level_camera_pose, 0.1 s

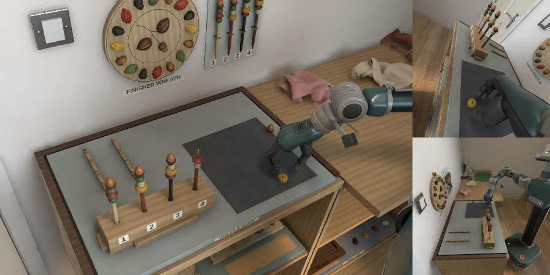R 244 719 702, 0 100 0, -100 0 -2, 30, tips 15 24 124, 23 69 125, 6 69 125, -10 41 66, -21 39 59. Base. Camera 785, 3 67 74, 100 -5 0
R561680425500600500400500498030t500500500i500500500m500500500r500500500l500500500 B500500500

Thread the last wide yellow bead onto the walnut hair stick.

R561682425500600500400500498030t500500499l500500499
